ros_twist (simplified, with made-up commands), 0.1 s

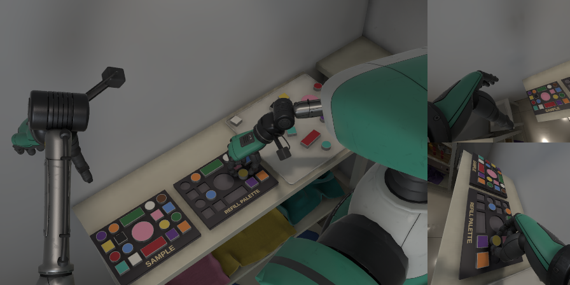R 464 -146 29, 1 1 -100, 67 75 1, 14, tips 15 26 124, 15 67 125, 7 44 63, -10 43 56, -22 42 51. L 499 262 469, 0 0 -100, -100 0 0, 96, tips 15 12 123, 21 -106 124, 4 -106 125, -13 -107 122, -28 -104 102. Base. Camera -58 442 1096, 47 -44 -77, -74 -67 -7

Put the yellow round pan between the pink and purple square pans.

right_twist: {linear: {x: -0.005, y: -0.008, z: 0.037}, angular: {x: 0.00, y: 0.00, z: 0.00}}
right_gripper: {position: 0.016}
right_thumb: {thumb_x: 0.000, thumb_y: 0.000, thumb_z: 0.000}
right_index: {index_x: 0.000, index_y: 0.000, index_z: 0.000}
right_middle: {middle_x: 0.000, middle_y: 0.000, middle_z: 0.000}
right_ring: {ring_x: 0.000, ring_y: 0.000, ring_z: 0.000}
right_little: {little_x: 0.000, little_y: 0.000, little_z: 0.000}
left_twist: {linear: {x: 0.000, y: 0.000, z: 0.000}, angular: {x: 0.00, y: 0.00, z: 0.00}}
left_gripper: {position: 0.096}
left_thumb: {thumb_x: 0.000, thumb_y: 0.000, thumb_z: 0.000}
left_index: {index_x: 0.000, index_y: 0.000, index_z: 0.000}
left_middle: {middle_x: 0.000, middle_y: 0.000, middle_z: 0.000}
left_ring: {ring_x: 0.000, ring_y: 0.000, ring_z: 0.000}
left_little: {little_x: 0.000, little_y: 0.000, little_z: 0.000}
cmd_vel: {linear: {x: 0.000, y: 0.000}, angular: {z: 0.00}}
